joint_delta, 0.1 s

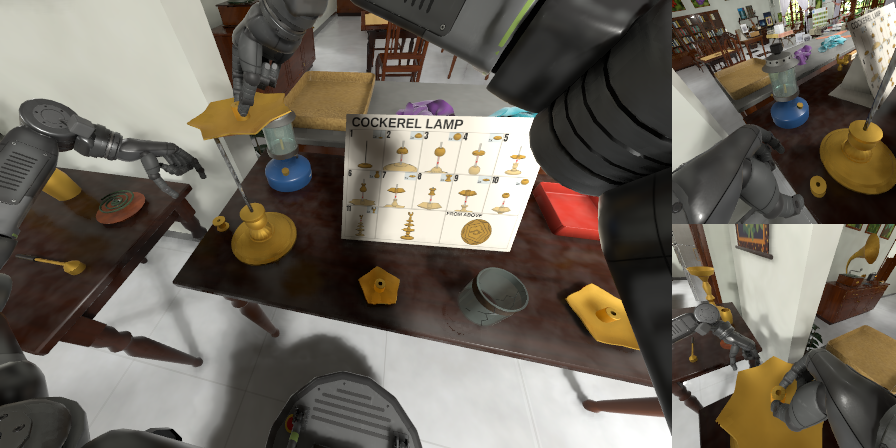R joints 125 -9 -86 52 117 -58 33, 513 258 340, -32 38 -87, 76 65 0, 8, tips 16 31 124, 15 63 125, 7 45 63, -10 43 56, -22 41 51. L joints 61 74 -31 72 109 -80 -19, 508 482 140, -14 -38 -91, -94 34 0, 43, tips 15 -7 124, 15 -87 125, 6 -43 74, -10 -41 66, -22 -39 60. Torso joints 166. Base. Camera 170 22 498, 60 16 -78, 21 -98 -4

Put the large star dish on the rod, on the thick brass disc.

R523470482511508525543492t502524491i504476490m500500500r500500499l501499500 L500500500501500500501501t500500500i500500500m500500500r500500500l500500500 B500500500
